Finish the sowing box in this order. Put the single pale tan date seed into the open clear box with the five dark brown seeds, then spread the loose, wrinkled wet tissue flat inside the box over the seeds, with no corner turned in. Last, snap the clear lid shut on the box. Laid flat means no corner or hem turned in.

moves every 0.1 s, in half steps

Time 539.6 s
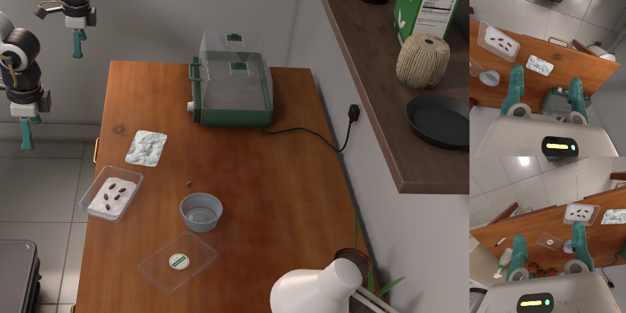C540 R416704492500600500492500600072e350611499 L424705581500600500493500600072e355614588

R498498501 L498498501
R498502501 L498502501
R498512501e500514500 L498512501e500514500
R498524501e500528500 L498524501e500528500
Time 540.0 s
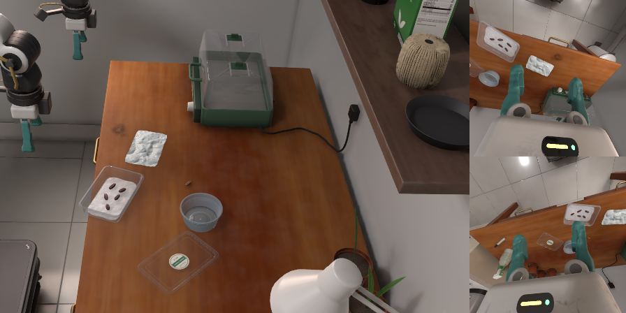C540 R416706492500600500492500600072e350612499 L424707581500600500492500600072e356615588

R498536501e498540501 L498536501e500540500
R498546501e502544499 L498546501e502544499
R496556501e508546498 L498556501e506548500
R498552501e506544498 L498552501e504546501
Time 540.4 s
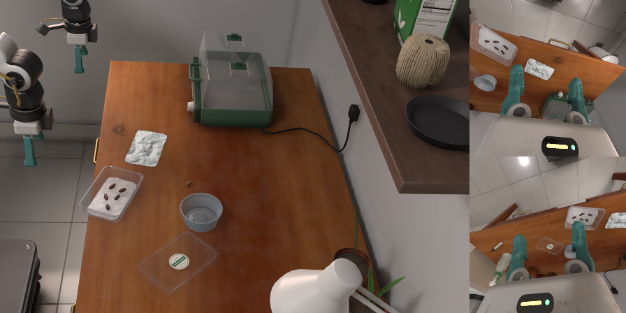C540 R416717492499600500492500600072e351621499 L424717581499600500493500600072e356624588

R498544501e502544499 L498544501e500544500
R498540501e498544501 L496540501e498544501
R496540501e498544501 L496540501e500544500
R498540501e500544500 L498540501e500544500
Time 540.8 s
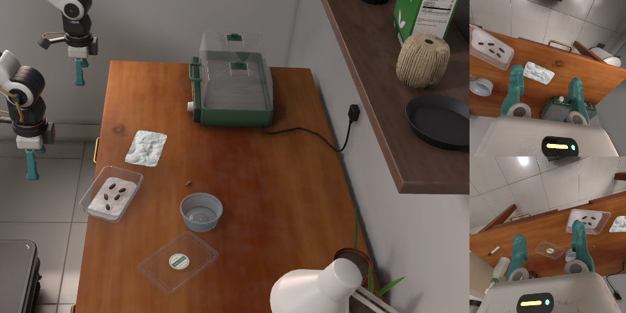C540 R416726492500600500492500600072e351630499 L424726582500600500492500600072e356634588

R498540501e500544500 L498542501e500544500
R498544501e502544499 L498544501e502544499
R498540501e500542500 L498540501e500542500
R498540499e500542500 L498540501e500542500
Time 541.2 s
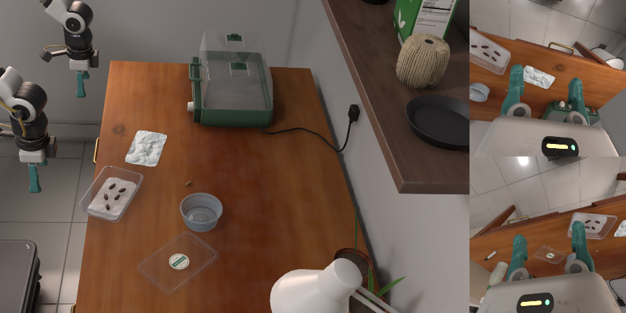C540 R416735492500600500492500600072e351639499 L424736582500600500493500600072e356643588

R498538501e500542500 L498540501e500542500
R498540501e500542500 L498540501e500542500
R498536501e498542501 L498536501e498542501
R498526501e494540502 L498526501e494538500
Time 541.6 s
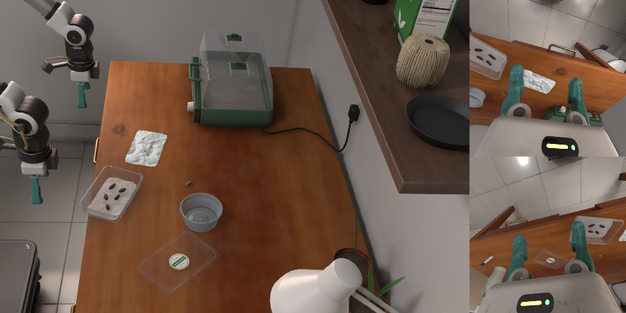C540 R416743492500600500492500600072e351648499 L424744582500600500492500600072e356652588

R498512501e494524502 L498512501e496524499
hold
hold
hold
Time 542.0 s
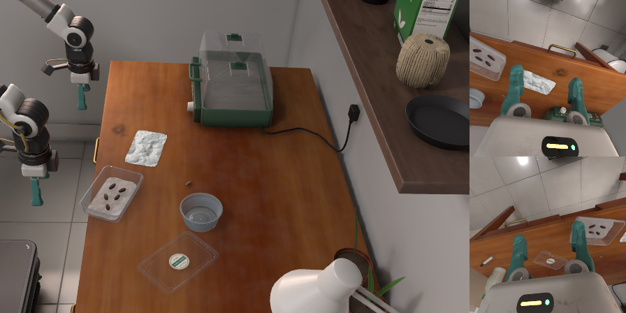C540 R416744492500600500492500600072e350651499 L424745582500600500492500600072e355655588

hold
hold
R531508525502492493495
R567518550505484486489
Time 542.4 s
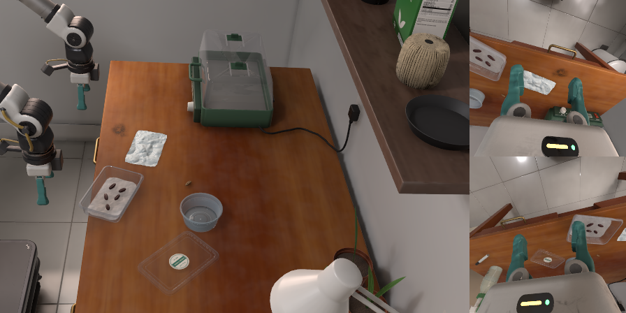C540 R421745495503600501489499599072e352651499 L423745582500600500492500600072e355655588

R585524562506482484500 L500500500
R585522562508482483484
R583522563508480483500
R583520563507480481493
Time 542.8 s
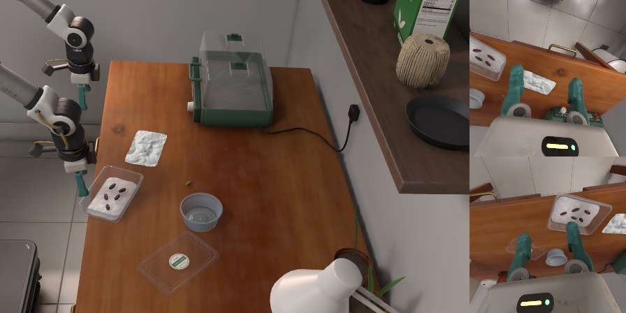C540 R439751507512599507475497597052e365656499 L424745581500600500493500600072e355655588

R583520563507482481500
R583520563507482481494
R585522562507480481500
R583520563507480481495
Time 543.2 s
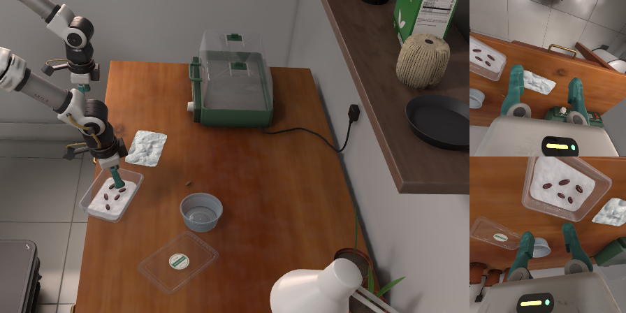C540 R457755520522597514462496592041e377663500 L424745582500600500492500600072e355654588

R583520563507482481500
R583520563507482481495
R583520563507480481500
R583520561507480481495
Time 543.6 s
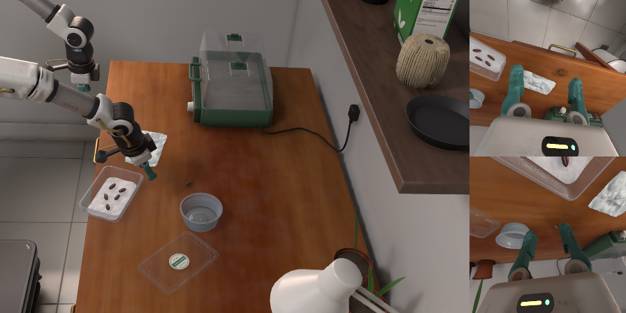C540 R475760532530593522449497586031e389675502 L424745582500600500492500600072e355654588

R583522563507482481500
R581522561507482481496
R575528556506484484500
R567536550507488486500
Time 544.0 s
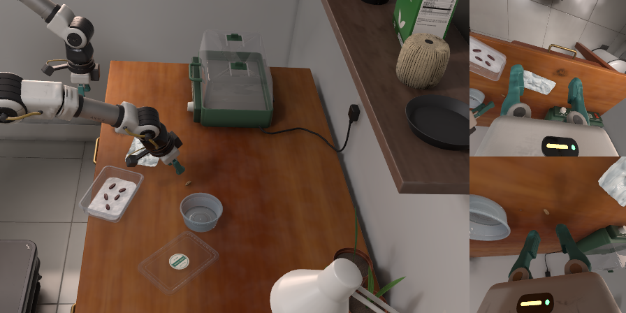C540 R491766544536588530438499579026e400692507 L424745582500600500492500600072e355654588

R552550540503492489500
R536556527
R517538516501500496500
hold
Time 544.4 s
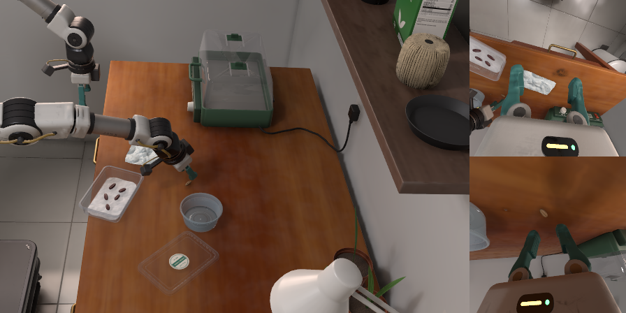C540 R498775550538587531437500577026e404712513 L424745582500600500492500600072e355654588

hold
R498498499
hold
R498508501500498500500
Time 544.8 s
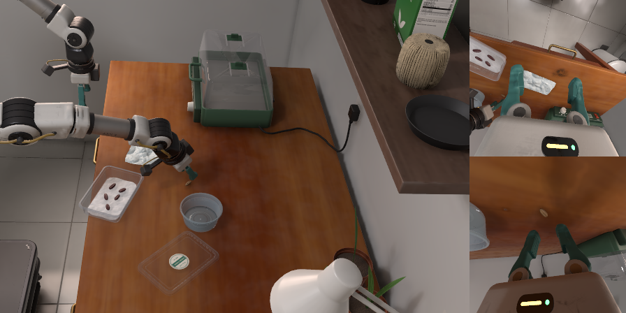C540 R498775549539587531437500577026e404712513 L424745582500600500492500600072e355654588

R499520502500496500500
R499530502500494500500
R497534503500492500500
R496528501
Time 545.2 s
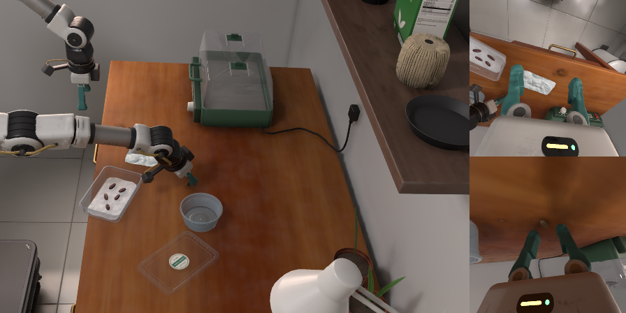C540 R498782550537587533433500574026e403722515 L424745582500600500492500600072e355654588

R496518499e490544511
R496510499e492528508
R494508500
R496504499
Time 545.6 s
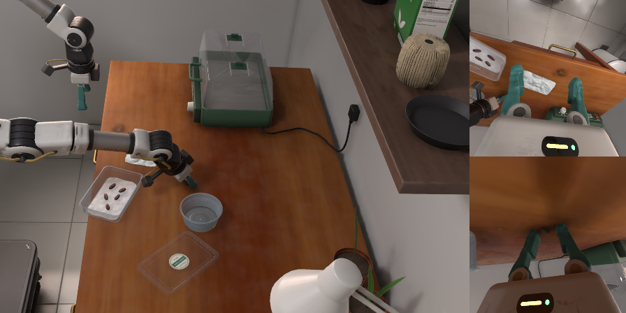C540 R498784550537587533433500574026e402728516 L424745582500600500492500600072e355654588

hold
hold
R496502499500498500481
hold
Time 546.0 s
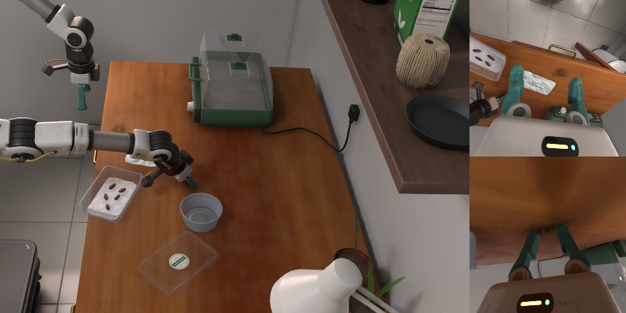C540 R498784550537586534433500574026e402728516 L424745582500600500492500600072e355654588

hold
hold
hold
hold
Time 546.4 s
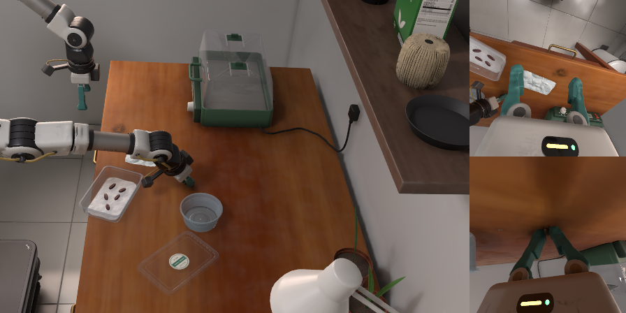C540 R498784550537587534432500574006e402728516 L424745582500600500492500600072e355654588

hold
R486500493495498503497e507452481
R471500485490496509500e512422474
R456502475485494514500
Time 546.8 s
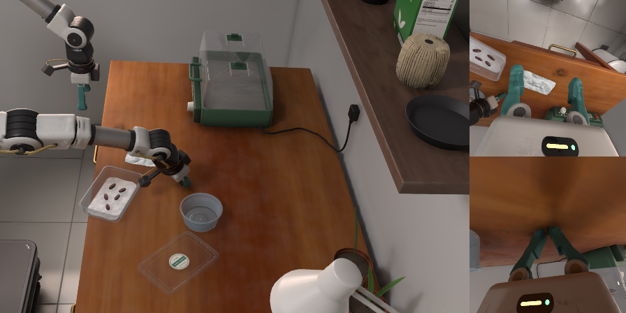C540 R495784549533589530431501572005e404720513 L424745582500600500492500600072e355654588

R451502472484494517500
R449502470482494519500
R449500470482492517500
R453490473480490512500
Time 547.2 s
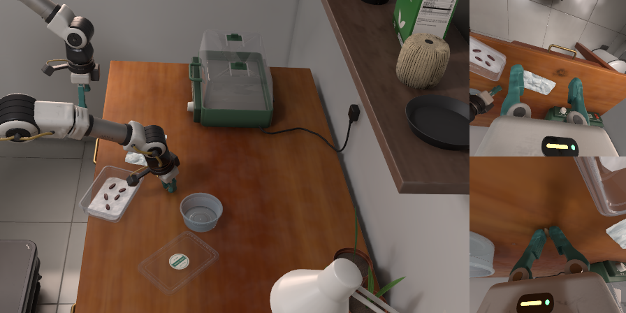C540 R485785543520596520427501568006e403708511 L424745582500600500493500600072e355654588

R458478476478488504500
R464464481478484496500
R468454482477478490500
R466452480481472493500
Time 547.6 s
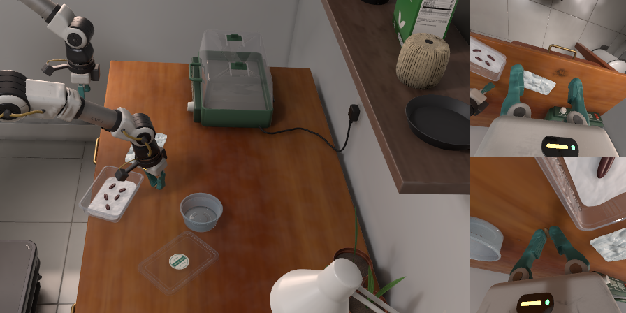C540 R477778538522597507419514557006e400694511 L424745582499600500492500600072e355654588

R463454479485466498500
R461462479488462501500
R464472481490462503500
R461480479491462505500
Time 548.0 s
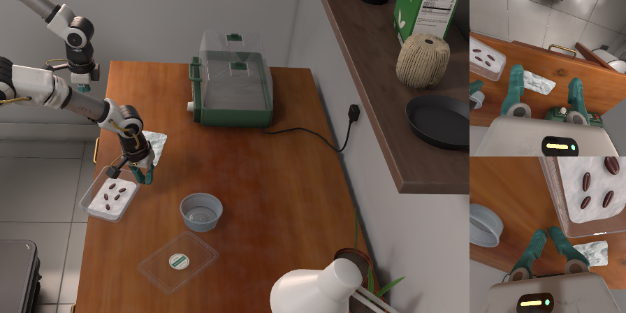C540 R469771534520598505407517533006e395683508 L424745582500600500492500600072e355654588

R461486479491462506500
R459492478491462506500
R459498478492462508500
R461500477494462508500
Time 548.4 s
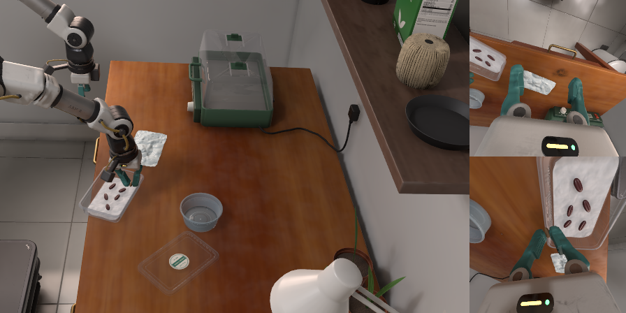C540 R461771529513599504401513505006e392678503 L424745582500600500492500600072e355654588

R461504477494462508500
R461508477492462508500
R463518479492466510500
R475530484495476512500
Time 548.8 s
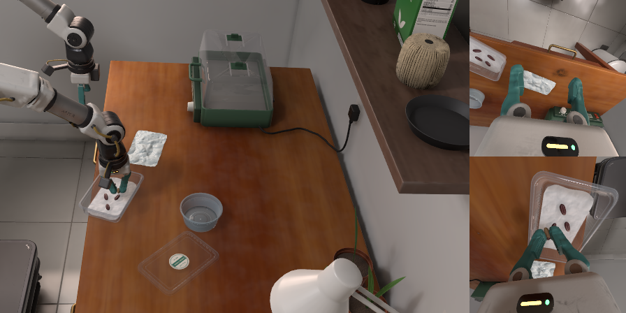C540 R453774525506600502402507479006e390676500 L424745582500600500492500600072e355654588

R485542490497486511500
R494540493496494509500
R497532497498498507500
R498518499
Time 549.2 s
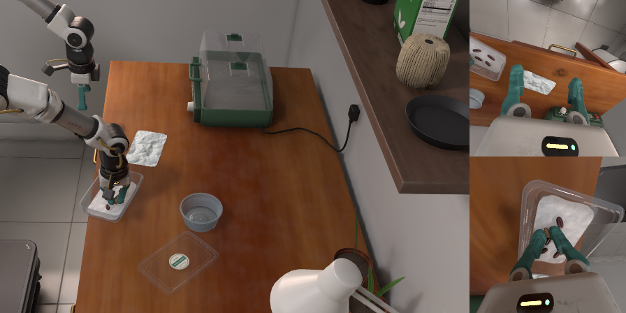C540 R452782523500600500403500475006e394681499 L424745582500600500493500600072e355654588

hold
hold
hold
hold
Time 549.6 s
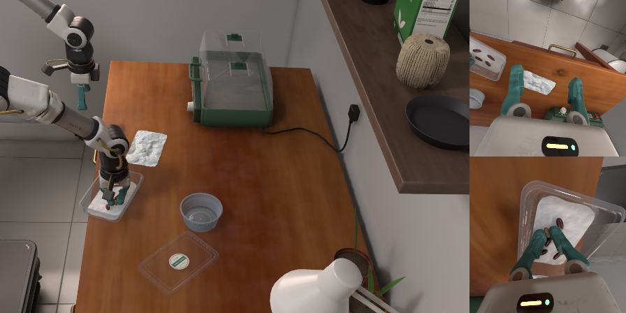C540 R452782523500600500403500475006e395682499 L424745582500600500492500600072e355654588

hold
R498496501
hold
hold
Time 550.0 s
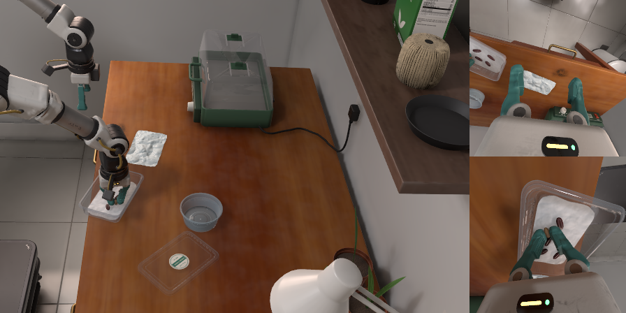C540 R452782524500600500403500475006e394682499 L424745582500600500492500600072e355654588

hold
R498502501 L505502505503510497500
R498508501 L513508509504520493494
R498508501 L518512512506526490500
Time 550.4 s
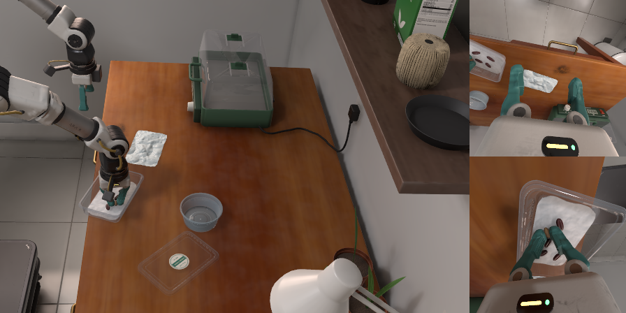C540 R452783524500600500403500475006e395682499 L426746583503600502502498600072e356655588

R498504501500500500510 L520512513508530490490
L523512515510534489500
R498500501 L523514517509534487486
L523514517509534487500
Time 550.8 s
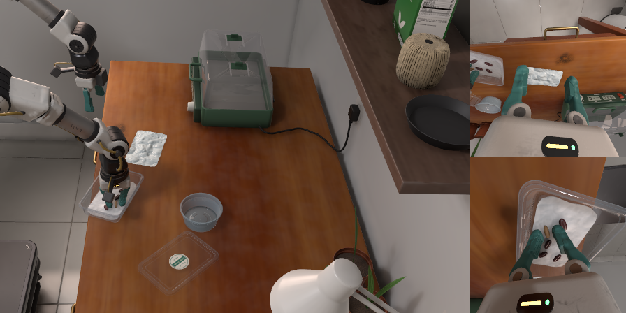C540 R452784524500600500403500475016e395683500 L431749586512599506525491596058e358656589

R498496501 L524514518509536487496
R498482499 L525514516509536487500
R498464501 L525514514509536487496
R499446504501502498500 L525514514509536487500
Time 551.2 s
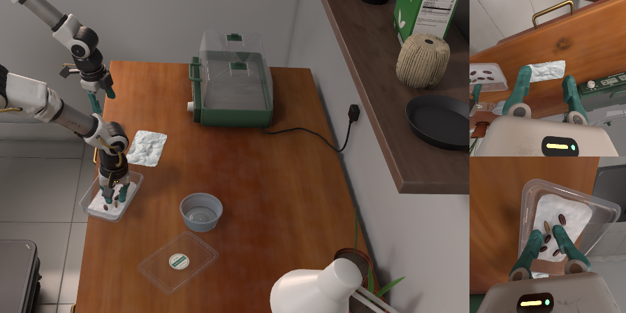C540 R452779524500600500403500475016e394680499 L437753589522597508548482586050e360657590

R499438513501504496500 L523514517509536487496
R503446532501508487500 L523514517509536487500
R506462554503512481500 L523514517509536487496
R509478570505516474500 L525514516509536487500
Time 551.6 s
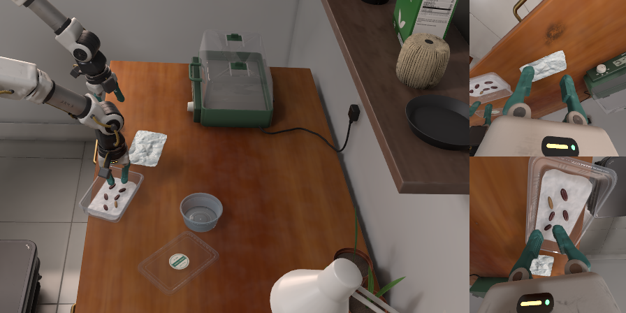C540 R453769532511599501402511482016e389674502 L442756592532594507567472569042e363658592

R509490578506518469503 L525514516509536487497
R508494583506518467500 L525514514509536487500
R509496580506518467500 L523514515509536487496
R509498580506518467500 L523514515509536487500
